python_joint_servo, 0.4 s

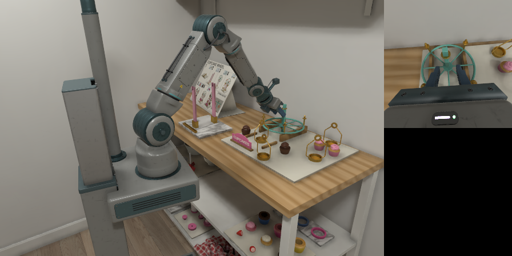R joints -13 35 3 106 -142 9 -36, 694 167 981, 70 13 -70, 19 -98 1, 40. Torso joints 548. Base. Camera -108 -881 1464, 30 87 -39, 94 -35 -5
arm.servo_j([-0.234, 0.613, 0.059, 1.855, -2.481, 0.151, -0.621])
arm.gripper.move(0.040)
torso.move(0.548)
base.move(0.000, 0.000, 0.000)

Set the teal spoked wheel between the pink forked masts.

arm.servo_j([-0.228, 0.680, 0.066, 1.791, -2.481, 0.148, -0.623])
